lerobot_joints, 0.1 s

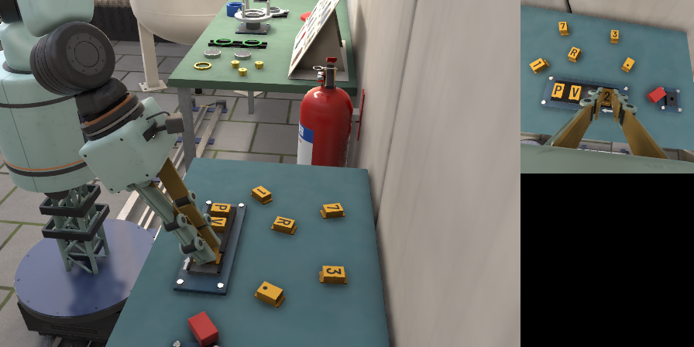R joints 54 42 113 71 23 59, 597 -579 50, 46 -1 -89, -1 -100 1, 22. Torso joints 157. Base. Camera 756 -1130 562, -10 83 -55, 99 12 0
{"j1.pos": 54.4, "j2.pos": 42.0, "j3.pos": 113.1, "j4.pos": 71.4, "j5.pos": 22.7, "j6.pos": 59.4, "grip.pos": 13, "t1.pos": 157.0, "forward.pos": 0.0, "left.pos": 0.0, "turn_left.pos": 0.0}

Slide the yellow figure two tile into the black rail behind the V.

{"j1.pos": 53.5, "j2.pos": 41.4, "j3.pos": 115.0, "j4.pos": 74.1, "j5.pos": 22.3, "j6.pos": 57.2, "grip.pos": 7, "t1.pos": 156.9, "forward.pos": 0.1, "left.pos": 0.0, "turn_left.pos": 0.0}
